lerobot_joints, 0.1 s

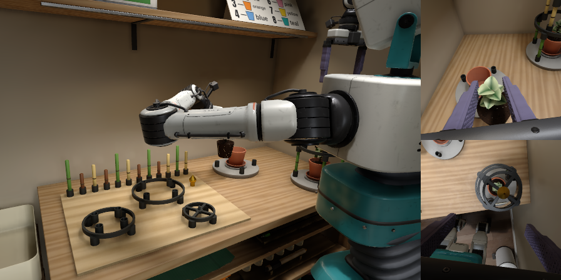R joints 140 26 -109 76 132 -106 48, 440 -160 431, 0 0 -100, 0 -100 0, 128. L joints 72 60 -68 91 -66 51 -41, 593 192 213, 41 -71 -58, -86 -51 1, 43. Torso joints 393. Base. Camera -413 571 483, 92 -28 -28, -28 -96 5
{"right_j1.pos": 140.5, "right_j2.pos": 26.1, "right_j3.pos": -109.4, "right_j4.pos": 75.6, "right_j5.pos": 132.0, "right_j6.pos": -106.1, "right_j7.pos": 47.7, "right_grip.pos": 100, "left_j1.pos": 72.3, "left_j2.pos": 59.9, "left_j3.pos": -68.1, "left_j4.pos": 90.9, "left_j5.pos": -65.9, "left_j6.pos": 50.7, "left_j7.pos": -40.9, "left_grip.pos": 34, "t1.pos": 392.6, "forward.pos": 0.0, "left.pos": 0.0, "turn_left.pos": 0.0}

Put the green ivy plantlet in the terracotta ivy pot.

{"right_j1.pos": 140.4, "right_j2.pos": 26.1, "right_j3.pos": -109.4, "right_j4.pos": 75.6, "right_j5.pos": 132.0, "right_j6.pos": -106.1, "right_j7.pos": 47.7, "right_grip.pos": 100, "left_j1.pos": 76.6, "left_j2.pos": 51.6, "left_j3.pos": -69.8, "left_j4.pos": 84.4, "left_j5.pos": -71.8, "left_j6.pos": 50.0, "left_j7.pos": -34.2, "left_grip.pos": 26, "t1.pos": 392.6, "forward.pos": 0.0, "left.pos": 0.0, "turn_left.pos": 0.0}
